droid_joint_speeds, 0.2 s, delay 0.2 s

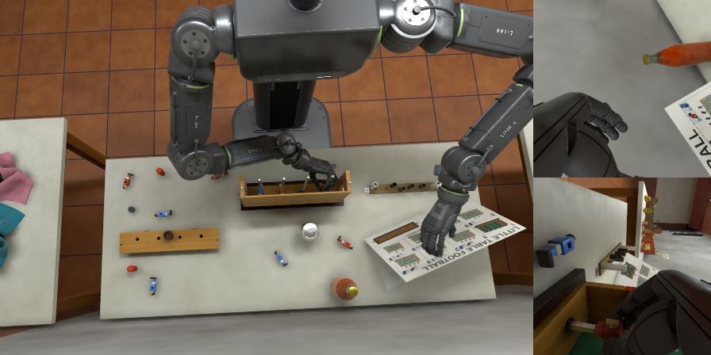R joints 40 17 -120 94 -51 -44 47, 298 96 723, 73 22 -65, -18 98 13, 15, tips 12 24 105, 18 51 107, 3 52 106, -10 45 101, -24 47 93. L joints 81 83 -105 126 14 -30 11, 502 319 987, 66 38 -65, -50 87 0, 50, tips 12 -8 104, 18 -71 106, 4 -70 105, -10 -71 102, -23 -73 92. Torso joints 772. Base. Camera 527 -97 1946, -21 1 -98, 6 100 0

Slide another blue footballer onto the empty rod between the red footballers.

[-0.06, 0.07, -0.06, 0.42, 0.13, -0.31, -0.36, 0.47, 0.002, -0.014, 0.003, 0.000, 0.014, 0.001, 0.000, 0.017, -0.001, 0.000, 0.039, 0.001, 0.001, 0.021, 0.000, 0.00, 0.00, 0.00, 0.00, 0.00, 0.00, 0.00, 0.38, 0.000, 0.000, 0.000, 0.000, 0.000, 0.000, 0.000, 0.000, 0.000, 0.000, 0.000, 0.000, 0.000, 0.000, 0.000, 0.000, 0.000, 0.000, 0.00]
